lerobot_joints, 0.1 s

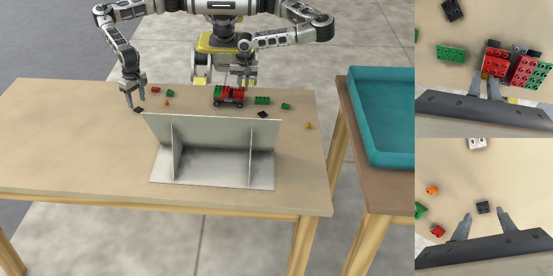R joints 80 66 -93 104 -97 79 -20, 420 -324 46, 0 0 -100, 86 -52 0, 56. L joints 90 38 -106 130 -100 78 91, 298 110 57, -1 0 -100, -3 -100 0, 14. Torso joints 302. Base. Camera 1659 146 948, -75 -11 -65, -12 99 -3
{"right_j1.pos": 79.8, "right_j2.pos": 65.9, "right_j3.pos": -92.7, "right_j4.pos": 104.0, "right_j5.pos": -97.1, "right_j6.pos": 79.3, "right_j7.pos": -20.2, "right_grip.pos": 51, "left_j1.pos": 90.1, "left_j2.pos": 38.3, "left_j3.pos": -106.2, "left_j4.pos": 130.4, "left_j5.pos": -100.2, "left_j6.pos": 77.6, "left_j7.pos": 91.4, "left_grip.pos": 13, "t1.pos": 301.8, "forward.pos": 0.0, "left.pos": 0.0, "turn_left.pos": 0.0}

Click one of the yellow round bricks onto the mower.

{"right_j1.pos": 79.8, "right_j2.pos": 65.8, "right_j3.pos": -92.7, "right_j4.pos": 103.9, "right_j5.pos": -97.1, "right_j6.pos": 79.4, "right_j7.pos": -20.2, "right_grip.pos": 51, "left_j1.pos": 89.7, "left_j2.pos": 38.1, "left_j3.pos": -106.6, "left_j4.pos": 130.1, "left_j5.pos": -100.7, "left_j6.pos": 77.6, "left_j7.pos": 91.5, "left_grip.pos": 0, "t1.pos": 301.5, "forward.pos": 0.2, "left.pos": 0.1, "turn_left.pos": 0.0}
